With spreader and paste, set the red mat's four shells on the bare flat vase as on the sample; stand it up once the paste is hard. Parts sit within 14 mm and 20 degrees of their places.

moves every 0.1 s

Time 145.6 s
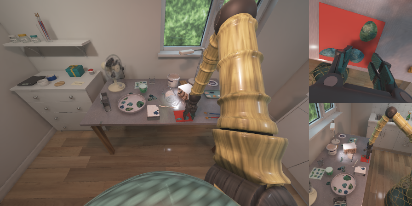C543 R573677397502600500600498500056e564506359 E476542

R515492500
R505486500500502500500
R501487500500510500500
R501493499500520500500
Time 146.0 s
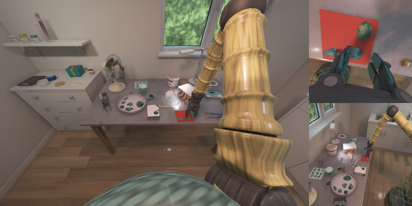C543 R577673397502600500599498490056e567503356 E476542

R502498500500530500500
R503500500500538500500
R504499500500547500500
R504499500500553501500
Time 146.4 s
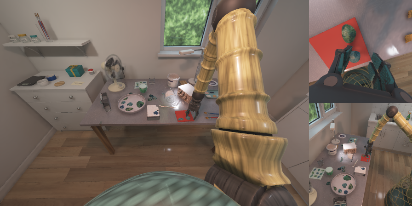C543 R579673397502600499575498434056e560503357 E476542

R504499500501553501500
R505499499500548501500
R503499499500540501500
R502500500500531500500
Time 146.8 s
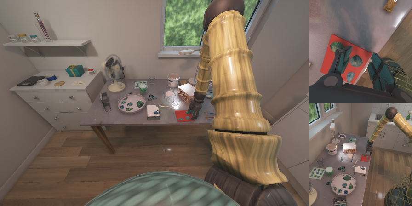C543 R580673397500600500518500402056e553505359 E476542

R501500500500522500500
R501499500500514500500
hold
hold
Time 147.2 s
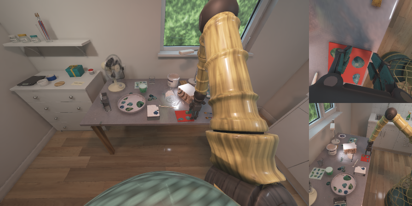C543 R581672397500600500500500400056e550505360 E476542

hold
R499500499500495500500
R498500499500489500500
R497500500500482499500
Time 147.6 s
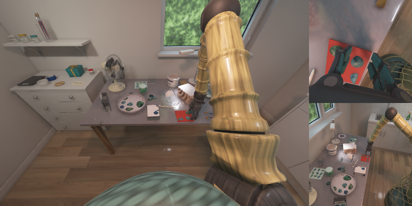C543 R580673397500600499511499401056e551505360 E476542

R495500500500476499500
R493500500500468500500
R493500499500461500500
R493500499500455499500
